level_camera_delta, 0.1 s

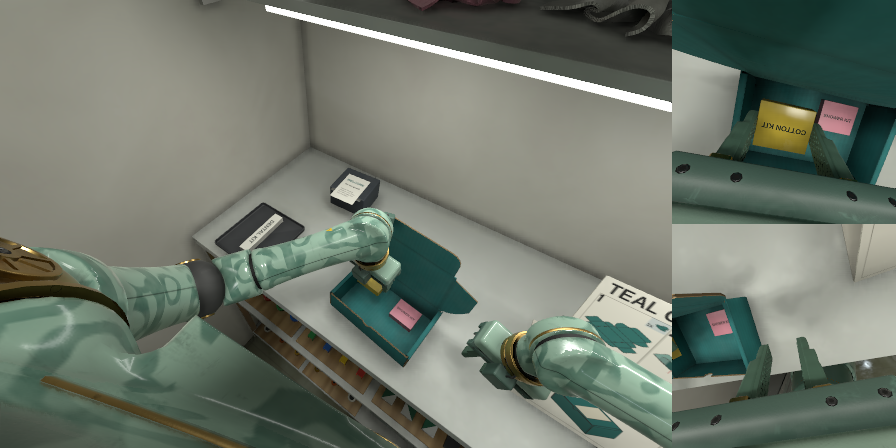R 258 576 162, -9 96 25, 71 24 -67, 30. L 88 604 349, 16 97 16, 74 -1 -67, 59. Base. Camera 1551, 0 76 65, 100 0 0

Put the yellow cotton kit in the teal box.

R500500500 L505528505500500500498 B500500500
